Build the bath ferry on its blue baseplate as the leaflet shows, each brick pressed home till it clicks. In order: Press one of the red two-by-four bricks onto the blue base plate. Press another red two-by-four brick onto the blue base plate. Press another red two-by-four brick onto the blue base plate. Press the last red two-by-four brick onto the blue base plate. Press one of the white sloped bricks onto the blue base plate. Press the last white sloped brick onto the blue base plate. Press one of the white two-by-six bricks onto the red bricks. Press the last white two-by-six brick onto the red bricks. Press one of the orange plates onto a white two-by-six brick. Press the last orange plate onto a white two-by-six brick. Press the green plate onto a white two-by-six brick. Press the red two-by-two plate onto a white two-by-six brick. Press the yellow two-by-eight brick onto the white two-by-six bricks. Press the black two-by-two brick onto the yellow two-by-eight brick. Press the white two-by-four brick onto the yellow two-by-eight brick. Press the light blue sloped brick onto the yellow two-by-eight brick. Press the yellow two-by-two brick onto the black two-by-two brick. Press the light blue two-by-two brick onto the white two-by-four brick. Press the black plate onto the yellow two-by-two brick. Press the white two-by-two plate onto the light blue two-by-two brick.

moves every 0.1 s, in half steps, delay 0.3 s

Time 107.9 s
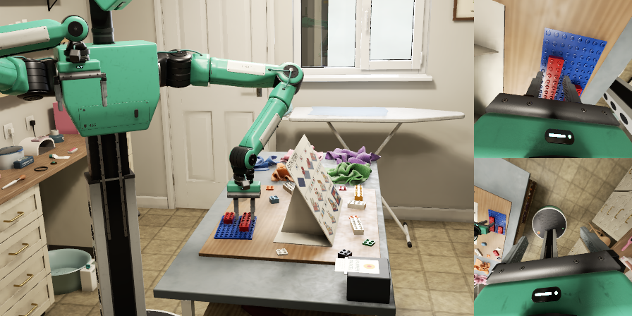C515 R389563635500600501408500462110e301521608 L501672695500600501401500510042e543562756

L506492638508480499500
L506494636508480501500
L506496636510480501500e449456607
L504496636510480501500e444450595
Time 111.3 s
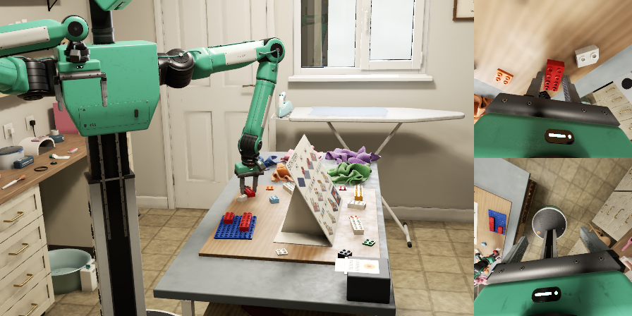C515 R389563635500600501408500462110e301521608 L505681784494598517406500466042e529541801

L498484500
L496466500
L493446493500502500500
L492434475500504500500
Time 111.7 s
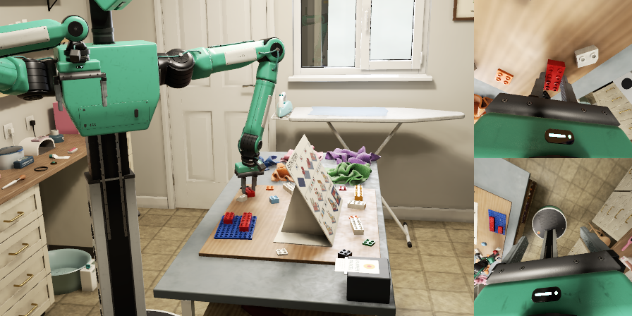C515 R389563635500600501408500462110e301521608 L505681784494598517406500466030e529541801

L484442437500508500500
L475458402500514500500
L471476378500516500500
L468488370500518500500
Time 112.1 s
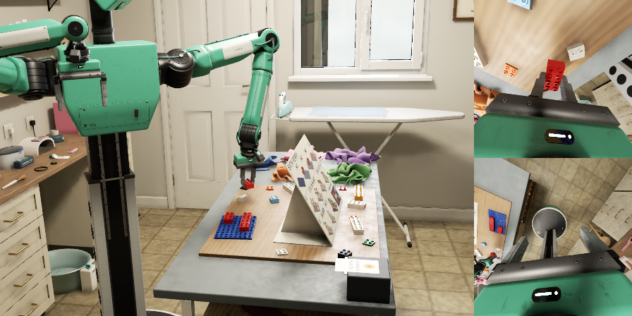C515 R389563635500600501408500462110e301521608 L504669780494598517405500468030e524532806

L468494368498518500500
L468496368498520500500
L466496368500520498500
L466494366500520498500
